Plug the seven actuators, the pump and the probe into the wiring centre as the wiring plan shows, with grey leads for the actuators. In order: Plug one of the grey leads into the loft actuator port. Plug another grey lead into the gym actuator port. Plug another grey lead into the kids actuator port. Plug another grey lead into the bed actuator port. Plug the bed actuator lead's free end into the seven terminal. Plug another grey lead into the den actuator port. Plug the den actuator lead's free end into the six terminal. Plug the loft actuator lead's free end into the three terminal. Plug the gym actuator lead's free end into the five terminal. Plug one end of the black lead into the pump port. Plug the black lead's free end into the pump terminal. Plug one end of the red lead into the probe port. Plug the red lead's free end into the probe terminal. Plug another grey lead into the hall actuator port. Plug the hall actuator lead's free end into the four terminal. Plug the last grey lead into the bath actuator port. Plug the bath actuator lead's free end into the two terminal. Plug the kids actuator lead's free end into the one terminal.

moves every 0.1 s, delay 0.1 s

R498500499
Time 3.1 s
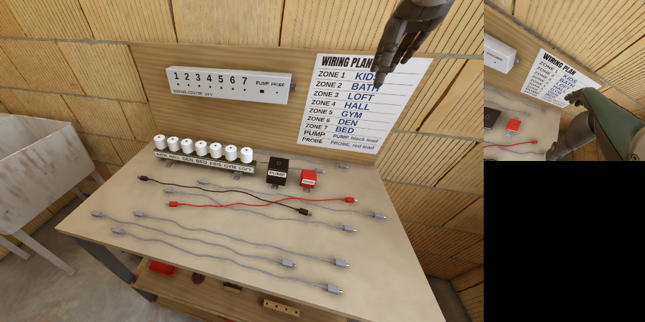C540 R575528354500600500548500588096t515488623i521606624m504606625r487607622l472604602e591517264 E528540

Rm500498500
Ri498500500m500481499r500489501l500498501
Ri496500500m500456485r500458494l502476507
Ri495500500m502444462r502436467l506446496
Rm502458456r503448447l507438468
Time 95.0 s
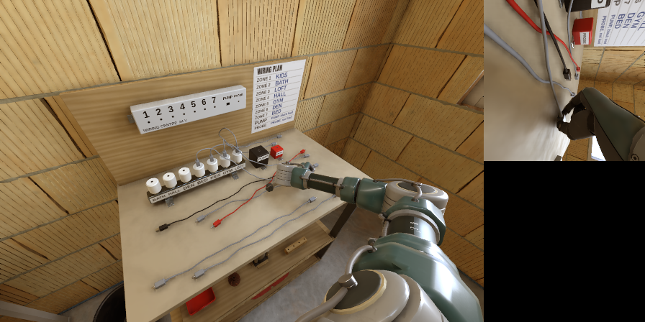C541 R575647386575566495507499600000t515539624i515562626m506544571r490540563l479539557e593584309 E467541

Rm500500497r500500497
R500492497t501516494i503481493m500500497r500500497l500500498
R500479498t501515495i503482494m500500497r500500497l500500498
R498462499500498500500t501513496i502485495m500500497l500500498
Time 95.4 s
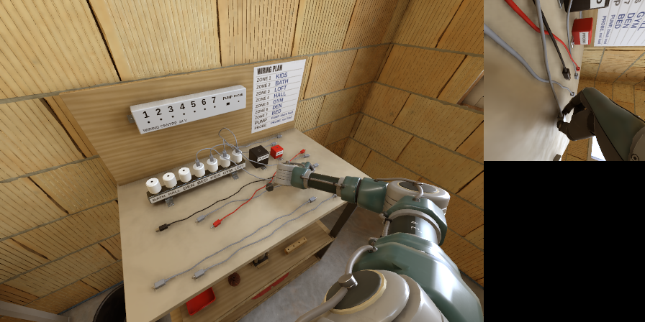C541 R575643385575566494507500600000t515538624i515562626m507544568r491540560l479540554e593582308 E467541

R493452500500496500500t501508498i502490497m500500497r500501497l500501498
R486455500500491500500t501507498i501492498m500500497
R478464502500485500500r499501499
R474474503500481500500r499502500
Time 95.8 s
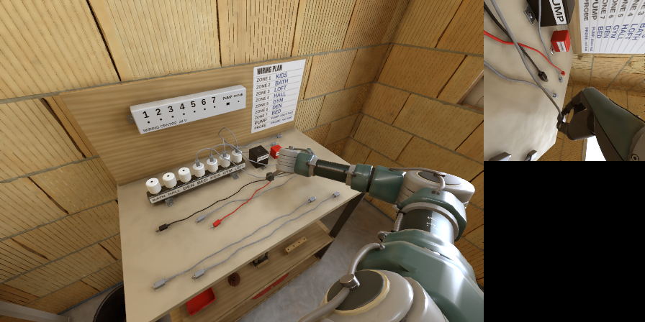C541 R570626386575566504494500600001t515537625i515562626m507544564r490541557l479540552e597574308 E467541

R473478503500481500500l500501500
R473479503500481500500
R473479503500481500500
R474480503500481500500
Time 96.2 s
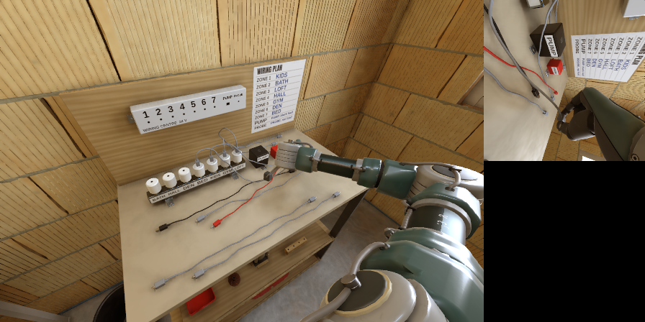C541 R558617389571566525467500594001t515537625i515562626m507544564r490542558l478541553e599569307 E467541

R474480503500480500500
R474480503500480501500t501508497i501491497m500500501
R474480503500481501500t501508498
R474480503500481501500t501509497i501490497
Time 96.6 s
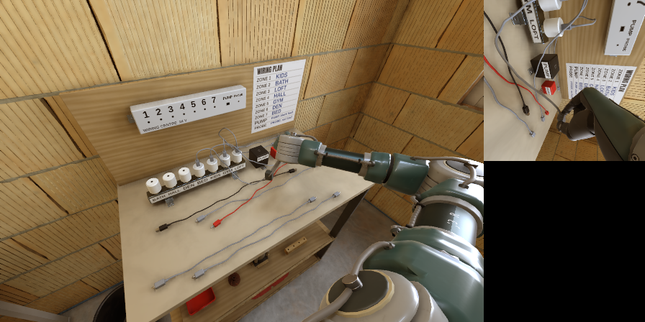C541 R546608392560566546439500579001t515537625i515561626m507544565r490542558l478541553e600565306 E467541

R474480504500481500500t501508498i501492498m500501500
R475479504500481500500t501510497i501491498l500500499
R474479504500480501500t502511497i502489497m500501499r500500499
R475479503500480501500t502512496i502487496m500500499
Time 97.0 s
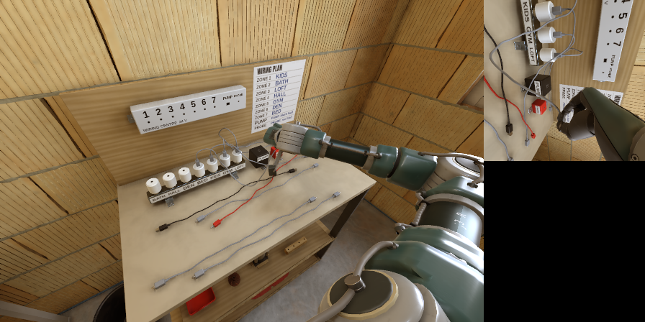C541 R536601394547566559422501562001t515538624i515562626m507545564r490543557l478541552e600563306 E467541

R475479504500481501500t502513495i502486495m500500498
R474480504500481500500t502514495i503484495r500501499
R474480504500480500500t502515495
R474480504500480501500l500500499
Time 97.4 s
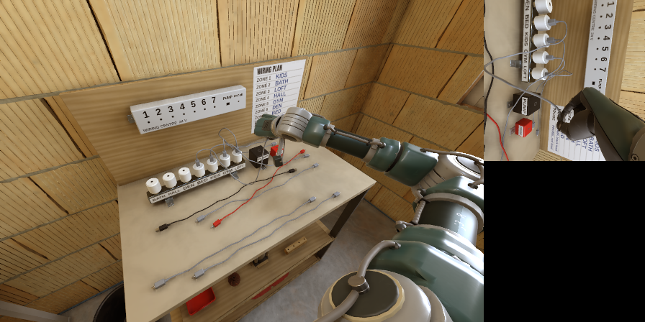C541 R523592397526566570406501535000t515538624i517561626m507545563r490543556l478541551e599565307 E467541

R475480504500480501500
R475480504500480500500
R475480504500481500500
R474480504500481500500
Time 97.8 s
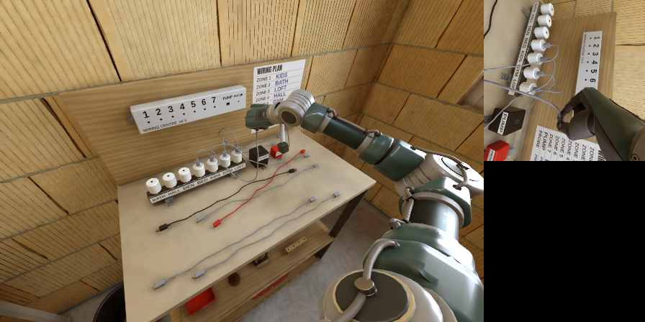C541 R513585399508567574401500511000t515538624i517561626m507545563r490543556l478541551e594569312 E467541

R474480505500480500500
R475480505500480500500t502514495i501486495
R475480505501480500500t502515494i501484494
R475479505501480500500
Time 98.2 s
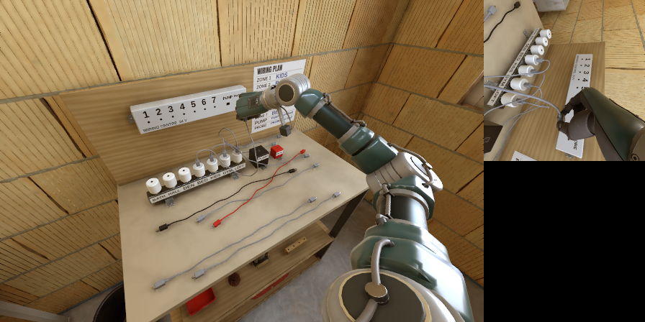C541 R502577402487567573402500483000t515538624i516561626m507545563r490543556l478541551e584574320 E467541

R474479505500481501500t502510497i501489497
R474481507500481500500t502507498i501493498m500500501
R473484510500482500500r500499501l501500501
R473490515500485500500m500500502
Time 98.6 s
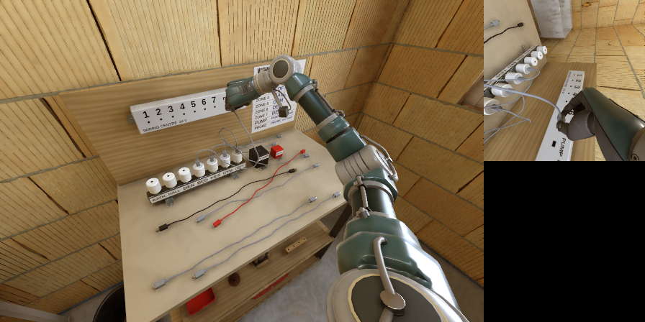C541 R491569406468567567410500457001t516537624i515562626m507545563r490543556l478541551e568574329 E467541

R475500522500491500500l501500502
R480507524501496500500
R485509522
R491507515t501509497i502491497
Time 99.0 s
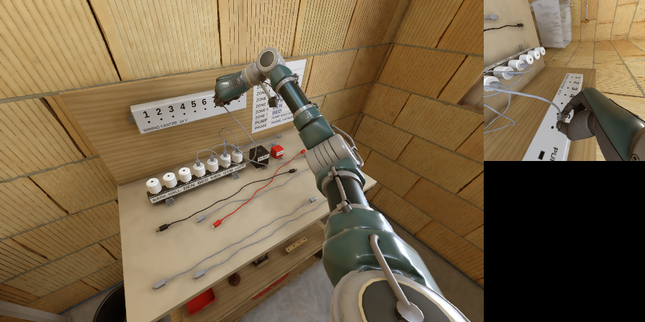C541 R482571415461567564414500449001t516537624i515562626m507545564r490542557l478541552e553572334 E467541

R496503506t500508498i501492498l500500499
hold
Rl501500500
Rr500500501
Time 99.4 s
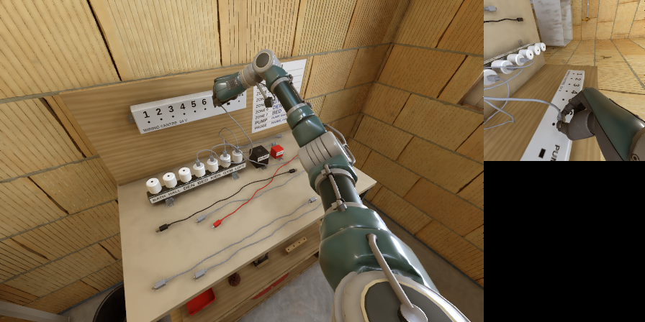C541 R481572417462566564414500449001t515537625i515562626m507545564r490542557l478541552e551571335 E467541

hold
hold
R499500497
hold
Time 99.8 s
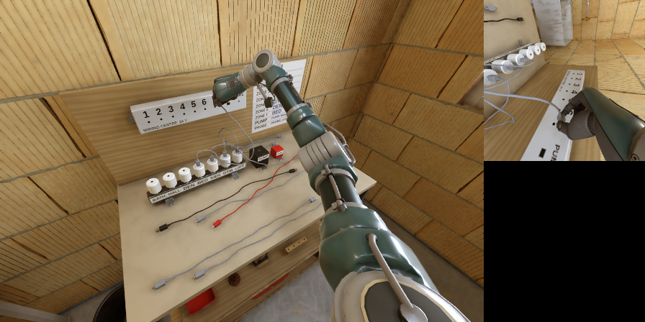C541 R481572417462566564414500449001t515537625i515562626m507545564r490542558l479541552e551571335 E467541

hold
hold
R499505500499500499500
R498512502498500499500
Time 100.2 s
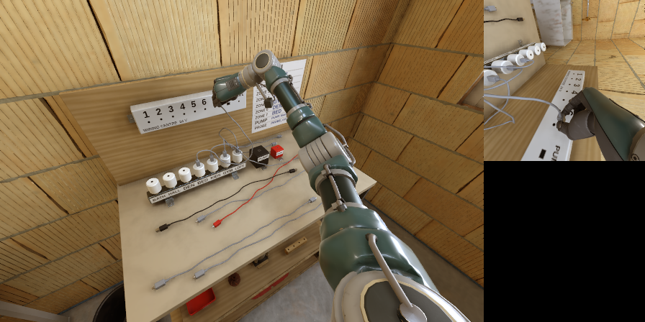C541 R481573418462567564414500449001t515537625i515562626m507545564r490542558l479541552e550571335 E467541

R497515503498500499500e495499501
R497513503498501499500
R498506502
R497502502
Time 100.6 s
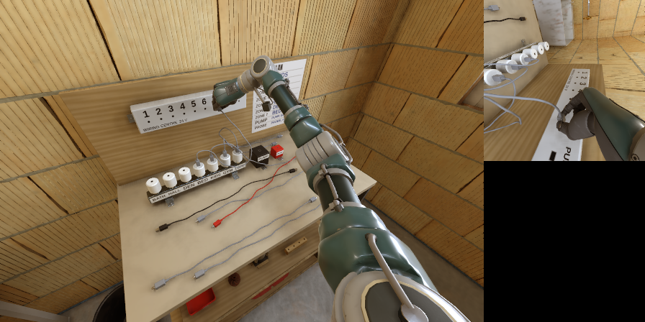C541 R480578420463569562414500450001t515537625i515562626m507545564r490542558l479541552e549571335 E467541

R496499503
R496499504
R496499504
R497500504
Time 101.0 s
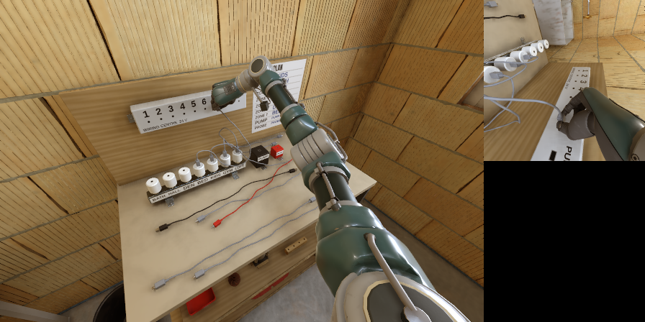C541 R479578422463569562414500450001t515537625i515562626m507545564r490542558l479541552e545569336 E467541

Rt501509497i502490497
Rt500510497i502488497r500500499l500500499
R499500501t500512496i502487496m500500499r500501498
Rt500513495i502486495
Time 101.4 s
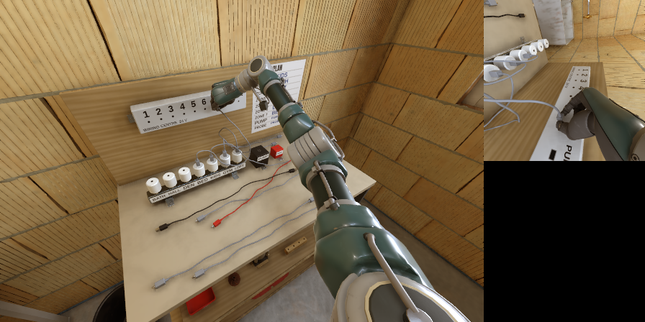C541 R478578423463569562414500449001t516538625i516562626m507545564r490543557l479541552e544569337 E467541

Rt500514495i502484495
Rt500515495m500500499
Ri502484495
hold
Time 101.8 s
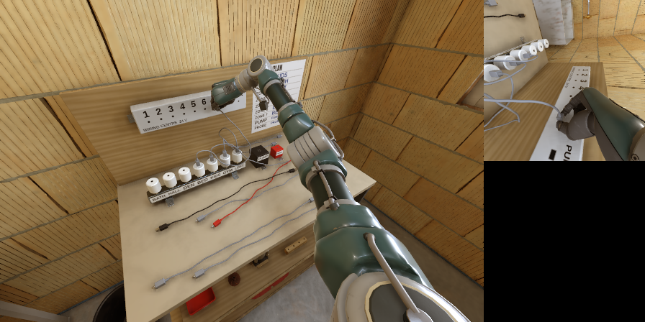C541 R478578423463569562414500449000t516538625i516561626m507545563r490543556l479541551e544569337 E467541

R498500502t501521491i504478491
R497500504t502526488i505473488
R496501506t502527488
R495501508i502473488
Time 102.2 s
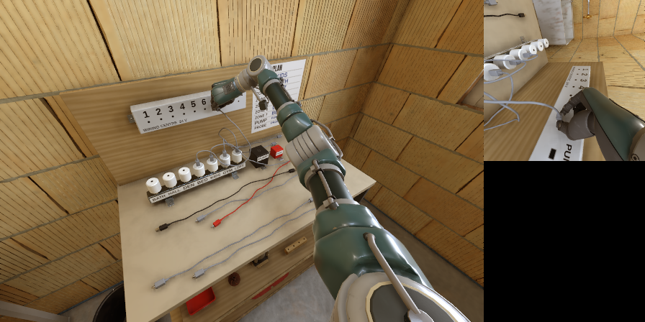C541 R478578424463570562414500449000t516539624i515561626m507545563r490543556l479541551e541568338 E467541

R495501509
hold
R498502505
hold
